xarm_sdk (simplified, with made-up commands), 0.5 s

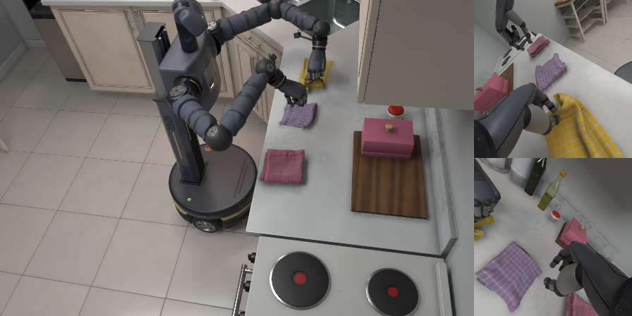R 526 -152 1037, 5 1 -100, 99 12 5, 12, tips 15 28 125, 15 66 126, 7 44 74, -10 40 66, -22 39 60. L 554 99 949, -1 -1 -100, 5 100 -1, 0, tips 16 -38 123, 17 -53 124, 7 -45 63, -10 -43 56, -22 -42 51. Base. Camera 714 -1357 2196, -24 60 -77, 96 24 -11
right.set_servo_cartesian([525.9, -151.8, 1037.0, 176.9, 0.0, 96.8])
right.set_gripper_position(109)
right.move_thumb(14.9, 27.6, 124.5)
right.move_index(15.4, 66.0, 125.6)
right.move_middle(6.7, 43.9, 73.9)
right.move_ring(-9.9, 40.1, 65.9)
right.move_little(-21.5, 39.1, 59.5)
left.set_servo_cartesian([554.0, 98.7, 949.5, -179.3, -0.3, 177.3])
left.set_gripper_position(0)
left.move_thumb(15.8, -38.2, 123.2)
left.move_index(16.7, -53.1, 124.0)
left.move_middle(6.6, -45.0, 63.0)
left.move_ring(-10.5, -42.7, 56.2)
left.move_little(-22.2, -41.5, 51.1)
base.move(0.0, 0.0, 0.0)

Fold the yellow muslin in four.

right.set_servo_cartesian([526.0, -151.9, 1036.7, 176.9, 0.0, 96.8])
right.move_thumb(14.9, 26.9, 124.7)
right.move_index(15.1, 66.2, 125.5)
right.move_middle(6.6, 44.0, 74.0)
right.move_ring(-9.9, 40.2, 66.0)
right.move_little(-21.0, 38.9, 59.6)
left.set_servo_cartesian([555.3, 110.9, 967.4, -177.4, -0.5, 177.4])
left.move_thumb(16.8, -56.0, 116.1)
left.move_index(19.2, -37.3, 116.7)
left.move_middle(6.6, -45.0, 62.8)
left.move_ring(-10.7, -43.0, 56.0)
left.move_little(-21.8, -41.5, 51.0)
